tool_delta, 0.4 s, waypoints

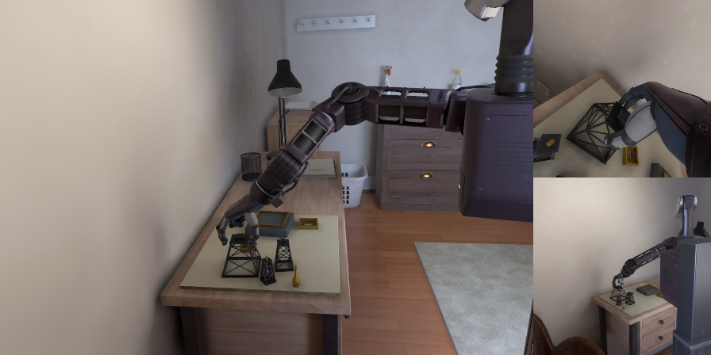R -87 445 858, -7 100 1, -100 -7 5, 57, tips 13 4 105, 20 74 105, 5 74 105, -8 34 55, -18 33 50. Base. Camera 529, -2 32 95, 100 5 0

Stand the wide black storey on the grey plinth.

R500499499500500499485t500507500i500491500m500491500r500501500l499500500 B500500500
